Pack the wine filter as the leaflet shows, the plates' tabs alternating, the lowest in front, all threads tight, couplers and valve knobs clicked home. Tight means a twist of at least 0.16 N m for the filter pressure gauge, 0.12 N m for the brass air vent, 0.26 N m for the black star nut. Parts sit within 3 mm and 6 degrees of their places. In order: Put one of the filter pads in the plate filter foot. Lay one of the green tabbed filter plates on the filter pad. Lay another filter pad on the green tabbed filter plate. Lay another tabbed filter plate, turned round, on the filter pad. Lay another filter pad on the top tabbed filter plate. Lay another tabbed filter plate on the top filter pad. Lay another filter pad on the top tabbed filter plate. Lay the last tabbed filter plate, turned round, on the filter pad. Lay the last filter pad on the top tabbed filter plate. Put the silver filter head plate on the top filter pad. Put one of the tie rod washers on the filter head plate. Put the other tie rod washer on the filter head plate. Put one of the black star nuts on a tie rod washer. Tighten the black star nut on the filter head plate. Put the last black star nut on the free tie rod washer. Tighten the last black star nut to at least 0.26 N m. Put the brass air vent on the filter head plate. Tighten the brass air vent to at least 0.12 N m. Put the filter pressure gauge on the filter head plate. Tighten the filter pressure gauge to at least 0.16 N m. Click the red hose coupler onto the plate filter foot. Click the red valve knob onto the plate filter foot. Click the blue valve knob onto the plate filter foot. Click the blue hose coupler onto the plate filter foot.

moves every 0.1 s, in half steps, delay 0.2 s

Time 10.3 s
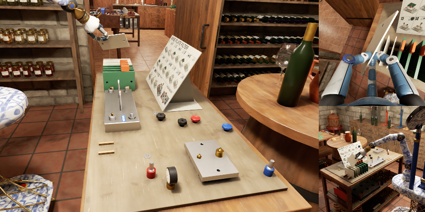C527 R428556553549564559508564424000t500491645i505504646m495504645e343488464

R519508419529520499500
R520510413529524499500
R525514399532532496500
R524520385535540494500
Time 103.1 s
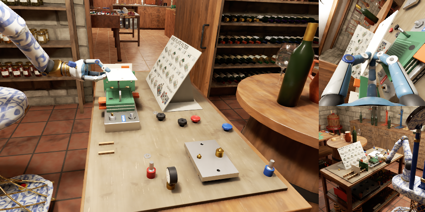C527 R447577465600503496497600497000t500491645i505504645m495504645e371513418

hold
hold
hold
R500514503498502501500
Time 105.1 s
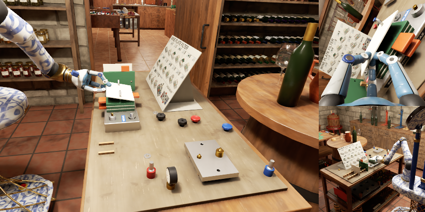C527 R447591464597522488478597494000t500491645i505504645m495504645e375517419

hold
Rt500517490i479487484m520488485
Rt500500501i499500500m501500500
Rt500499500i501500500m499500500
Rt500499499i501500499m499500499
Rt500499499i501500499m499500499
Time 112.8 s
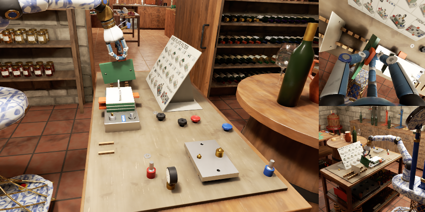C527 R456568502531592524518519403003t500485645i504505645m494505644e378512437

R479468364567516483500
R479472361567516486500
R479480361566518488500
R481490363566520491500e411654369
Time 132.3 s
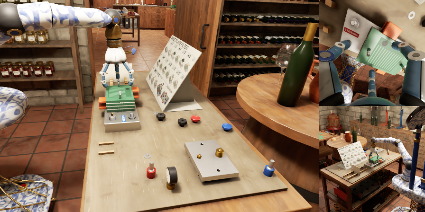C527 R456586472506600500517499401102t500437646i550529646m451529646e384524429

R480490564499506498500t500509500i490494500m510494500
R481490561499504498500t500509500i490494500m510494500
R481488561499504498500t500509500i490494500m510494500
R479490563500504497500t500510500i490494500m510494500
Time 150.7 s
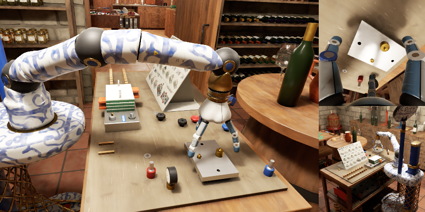C527 R540601384499600500522500403142t500418647i571541646m429541646e459533384

hold
R502514496
R504528492500502497500
R502534493
R500532497
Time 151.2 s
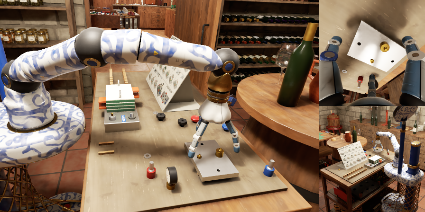C527 R540602383500600500522500403142t500418647i571541646m429541646e460533384

R498530501
R500526500
R500514500
hold
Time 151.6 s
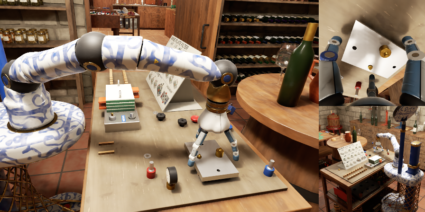C527 R541609383501600500522500402142t500418647i571541646m429541646e460535382

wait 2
Rt500503500i497498500m503498500
Rt500509500i492495500m508495500
Rt500512500i489494500m510494500
Rt500510500i490494500m510494500
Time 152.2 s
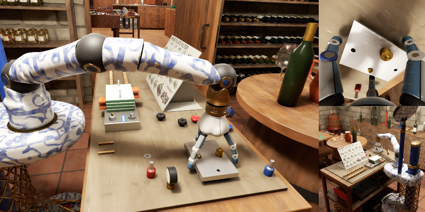C527 R541611383501600500522500402142t500419647i571541646m429541647e460536382

Rt500508500i495498500m502499500
Rt500499500i499500500m499501500
Rt500509503i481489502m521489503
Rt500525503i461477498m543476499
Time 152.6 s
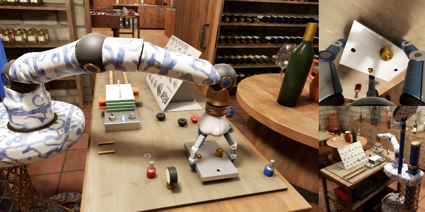C527 R541611383501600500522500402126t500430647i560535646m436536646e460536382

R500498500t500540499i447470489m557468490
R498486501
R497472502i447474489m556473490e493490498
R483462517i446476488m556475489
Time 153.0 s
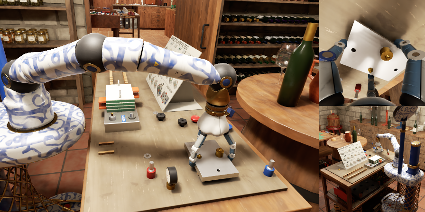C527 R541610383501600500521500402118t500433648i558530647m439531647e460536382

R467458539t500529498i443478487m557477488
R450446560m557477489
R436442575t500526499i447481490m554480491
R426442582t500523499i450484492m550483493e449420508
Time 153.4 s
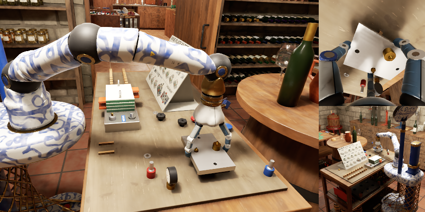C527 R536604388501600500522500402112t500440649i558528647m440529647e457530381

R424444586t500519500i454486494m547485495
R423446584t500515501i457488496m544488497
R421448585t500513501i459490497m541489498
R420450587t500511500i460491497m540490498e448440531
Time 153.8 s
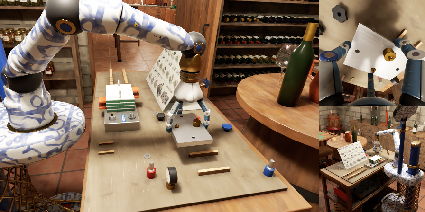C527 R521593405501600500522500402112t500440649i559529647m440530647e446513383

R420452587t500512500i457489496m542489497e448446534
R417456586t500514500i452486494m548486495e447448536
R417458586i451486493
R414462586i453488494m546488496
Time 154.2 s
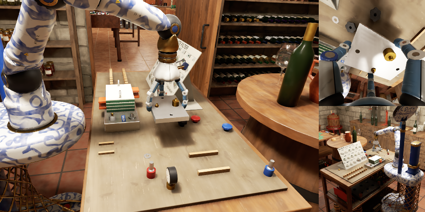C527 R505585423501600500521500402113t500440649i559529647m439530647e434500389

R414464586t500513500i454489495
R411468585t500512500m546489496e441464548
R411472585i454489495m547489496e441470548
R410476584e438472554
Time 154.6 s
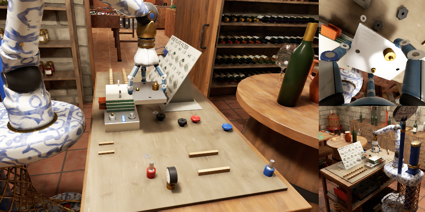C527 R487578440502600500521500402113t500440649i558530647m439531647e422490399

R410480584t500511501i453490495m547489496
R416486575t500511500i452490494m548489495
R426494562
R449502542i449488493m550488495
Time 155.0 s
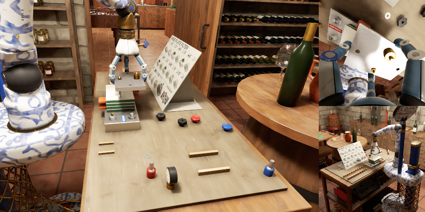C527 R468575457501600500521500402113t500440650i559530648m440531648e408483410

R469506525i450489493
R487502510t500510500i450490493m550489494
hold
Rt500509500m550490494
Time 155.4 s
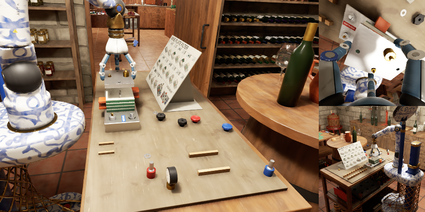C527 R458577465501600500521500402113t500440649i559530647m440531648e397481422

Rt500508500i450490493
R502494499497500500500i450491493
Rt500507500
Ri449491493m551491494
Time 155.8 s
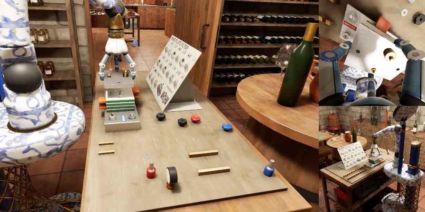C527 R458577465501600501521501402113t500440649i558530647m440531647e396481423

R500496500e500500503
R500500500
R503504500497500500500i448491493m552491494
R503506500497502500500e540506463
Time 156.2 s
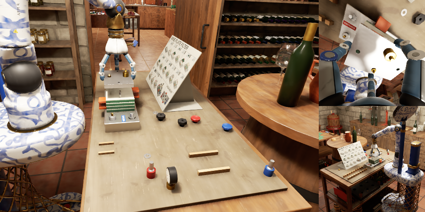C527 R458577465501600500521500402113t500440649i558530647m440532647e398481421

R506506501497502500500
R503506500i447491492m553490493
R503506500497502500500i446490492
R503506500m554490493
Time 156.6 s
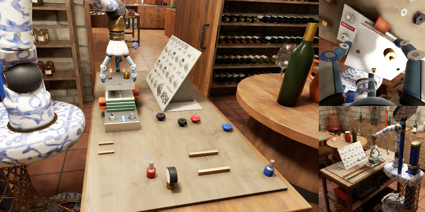C527 R459579465501600499521499402113t500440649i559531648m440532648e404482415

R502506499
R500508500
R498508501
R500506500
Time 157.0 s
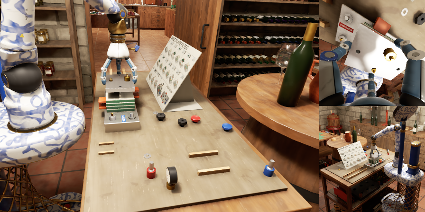C527 R460582465501600499520498402113t500440649i559531648m440532648e408483414

R499506498
R500506500m554489493
R500508500
R500506500
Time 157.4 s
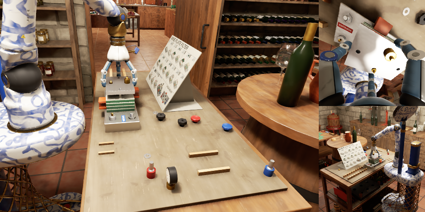C527 R459584465501600499520498402113t500440649i559531648m440532648e410484413

R499506498
R500506500
R500494500
hold
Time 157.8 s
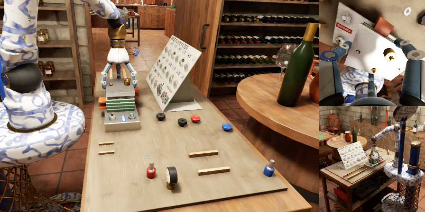C527 R460586465501600499520498402113t500440649i559531647m440532647e412484413

hold
R500496500
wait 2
R500504500499500498500
R500510500i445490491
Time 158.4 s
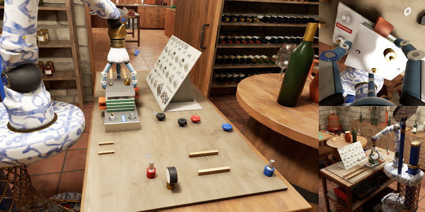C527 R460586465501600498520498402113t500441649i559531648m440532648e412484413

R502516499
R502522499
R500522497t500522500i455477494m546476495
hold
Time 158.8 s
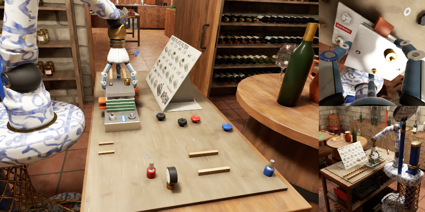C527 R460587466502600498520497402113t500441649i558531647m439533647e413484413

Rt500521500i456478494m546477495
Rt500521499i456481494m545479495
R500502500t500517500i462482497m539482498
R500502500500500500500t500514501i469486500m532486501
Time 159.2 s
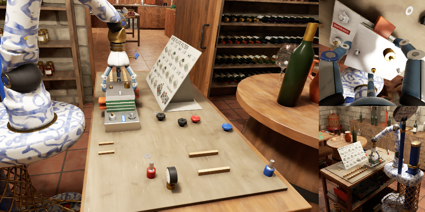C527 R460589465502600498520498402112t500440650i558529648m439530647e414485413

Rt500503501i483494503m518494503
Rt500489500i502505502m501503502
Rt500482498i510510500m492508500
Rt500481497m494507500
R500502500i509508497m492508498
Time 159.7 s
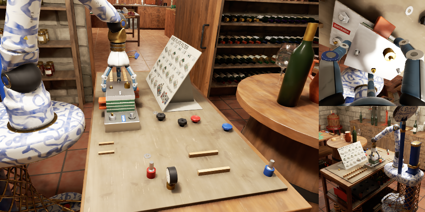C527 R460589465502600498520498402119t500435650i561530649m438532648e414485413

hold
Rt500497499
R500496500t500504500i498500500m502499500
R500484500500498500500t500511500i492496500m507496500
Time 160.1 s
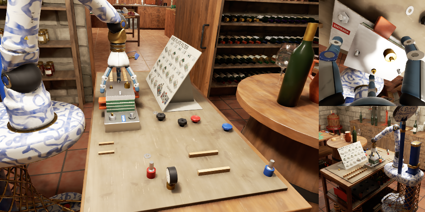C527 R460590465501600498520498402142t500419647i570540647m429541647e415485413

R500472500500492500500t500512500i489494500m510494500
R502474499500474500500t500510499i490494499m509495499
R504486499501454502500t500506499i491495499m509495499e507504482
R508494497501436502500t500505500i490494500m509495500e525510469
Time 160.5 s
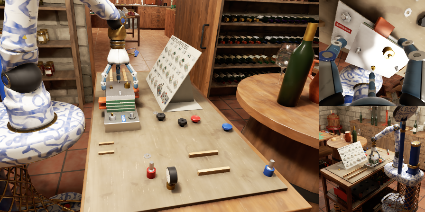C527 R460586465502600498524498403126t500430647i561535647m438536647e412484413

R512494496500426500500t500505500i489494500m510494500e534514462
R518490494500420500500t500506500i489493500m511494500
R521490492498418501500t500507500i489494500m510494500
R526490491500418503500t500508500i489494499m510494500
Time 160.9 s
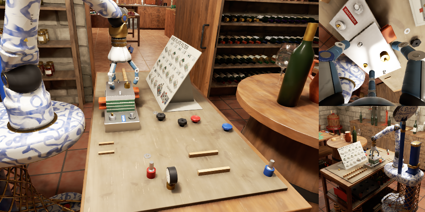C527 R462585465502600499566498425104t500437647i550529646m449530647e415486408

R530490490500420503500t500508500i489494495m510494497e555534457
R534492489500420503500t500508500i489494491m510494494e558540457
R536492488500418503500t500509500i489494488m510494490e554542462
R539492489498418501500t500509500i490494491m511494489e553542468
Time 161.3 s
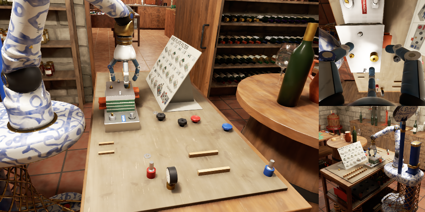C527 R467582463500600499597499475078t500446647i536521644m461522645e425491399

R540494488498418501500t500511494i491495495m510494492e553544474
R543496488500420503500t500512489i497498498m509495495e552546479
R546498488498420504500t500512487i496498499m502499498e550548483
R546500488500418503500t500512491m503498499e548548487
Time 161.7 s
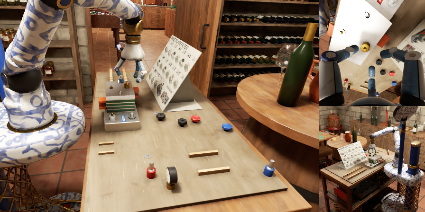C527 R476581460499600498594501534050t500459644i524514633m474515634e437500392

R546504488501418504500t500509496i498499500e544548490
R546506488501418504500t500505501i499499500m501499500e542548494
R546510491500418503500t500500502i492495496m508495496e540548498
R542516494501418502500t500494501i500499500m501500500e536548498
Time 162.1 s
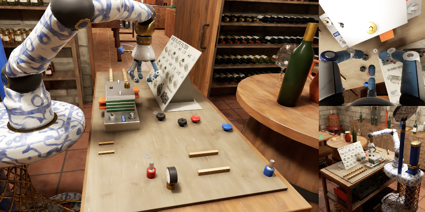C527 R485581458497600497560504580036t500472633i522513633m477513632e447511389

R541522495503420500500t500501498i501501501e533548498
R536530495503420500500t500504498m497502502e530548497
R532536499503418500500e529548499
R524546505504418499500e525548497
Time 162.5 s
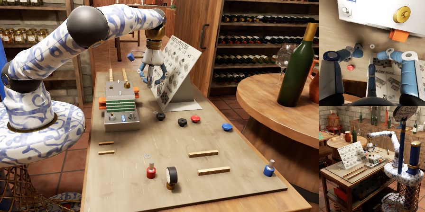C527 R494585456497600497505503600035t500471634i520512632m480512632e455521388

R518554507505418496500e522548493
R507564510505420496500e520552490
R500568513505422496500
R496558511505434496500
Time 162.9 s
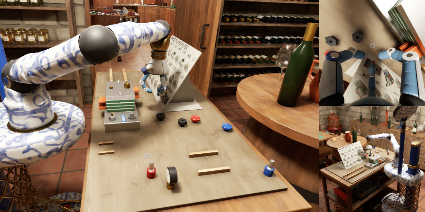C527 R499595457498600498448501585034t500475633i521513633m479512632e461532388

R495542506503450498500
R497534502502472499500
R498532501500488500500
R500520500e504516499
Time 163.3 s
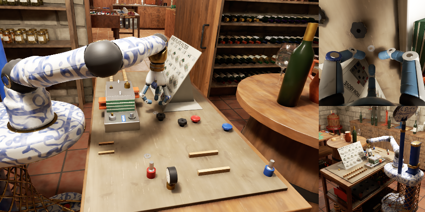C527 R498606459500600500417500556034t500475633i521513633m479512632e463540386

hold
hold
hold
R502514499
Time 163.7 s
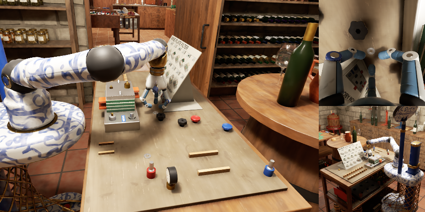C527 R499610459500600500415500553034t500475633i521513633m479512632e464543386

R504530495
R502534496
R500530497
R500524500
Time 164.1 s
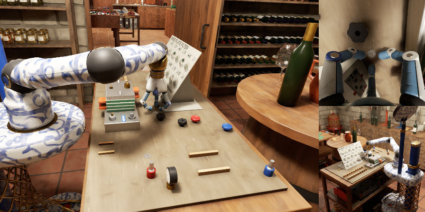C527 R499614459500600500416500554034t500475633i521513633m479512632e464544386

R500516500
R500508500
hold
hold
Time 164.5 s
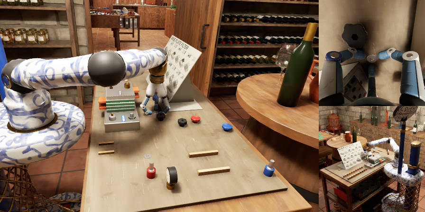C527 R499618459500600500416500554033t500475633i521513633m479512632e465546386

Rt500505500i496497500m504498500
hold
Rt500505500i496497500m504498500
Rt500504500i496497500m504498500
R500500500i496497500m504498500
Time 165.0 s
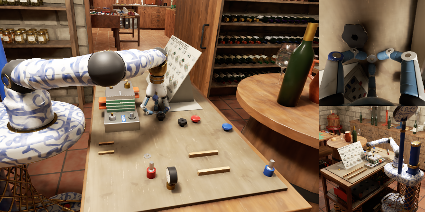C527 R499618459500600500416500554027t500479632i519511633m481511632e465546386

Rt500503500i496498500m504497500
R500502500t500503500i496498500m504497500
Rt500504500i496498500m504497500
Rt500499500i499500500m501500500
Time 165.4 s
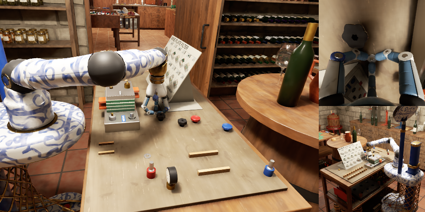C527 R499618459500600500416500554018t500482632i514508633m485508632e465546386

R500502500t500501498i497498497m503498497
Rt500502497i495497496m505497496
Rt500503498i495498497
Rm504498498
hold
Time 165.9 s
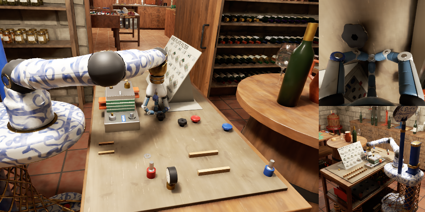C527 R499618459500600500416500554017t500482632i514507632m486508632e465546386

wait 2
R500492500
R500484500
R500472500500502500500
R499462498500506500500
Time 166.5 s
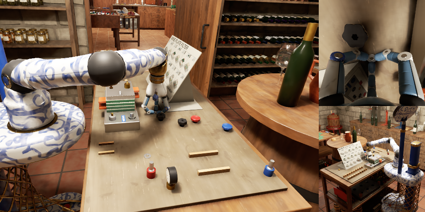C527 R499617459500600500416500554017t500483632i514508632m486508632e465546386

R498444497500522500500
R495428494500542500500e485460496
R482410486500560500500e473448487
R465402476500572500500e461434477
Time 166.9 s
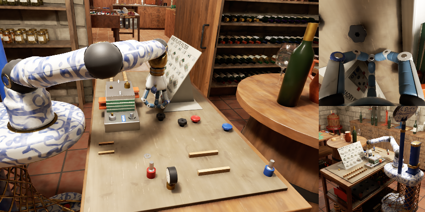C527 R499608458500600500422500563017t500483632i514508632m486508632e463541385

R436406468501572502500e445426466
R414420461500564503500e431430454
R398440456500550503500e425442449
R394458457500536503500e424454447
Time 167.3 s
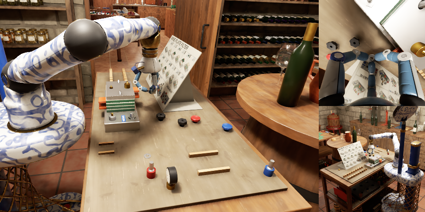C527 R489589453501600501461500592017t500483632i514508632m486508632e455528380

R404474464500524503500e434468454
R423486473500516503500e449482465
R450500482
R473510490
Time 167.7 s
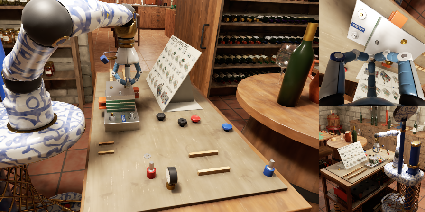C527 R469581445502600501484500599016t500483632i513508632m486508632e440517370

R490510497
R497504500500500503500
hold
hold
